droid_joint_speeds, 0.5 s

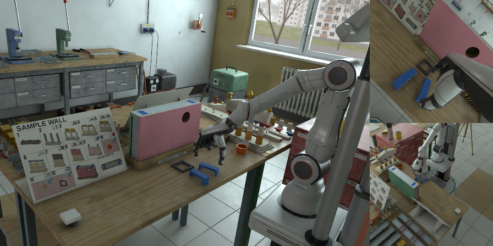R joints 6 -11 141 31 19 -52, 500 10 85, 1 1 -100, 99 16 1, 72, tips 21 3 177, 21 130 178, 9 62 105, -14 57 94, -31 55 84. Torso joints 394. Base. Camera -182 1142 759, 55 -75 -36, -78 -62 9

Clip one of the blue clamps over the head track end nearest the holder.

[0.05, -0.01, 0.02, 0.10, 0.01, -0.14, 0.47, 0.000, 0.000, 0.000, 0.000, 0.000, 0.000, 0.000, 0.000, 0.000, 0.000, 0.000, 0.000, 0.000, 0.000, 0.000, 0.000, 0.000, 0.000, 0.000]
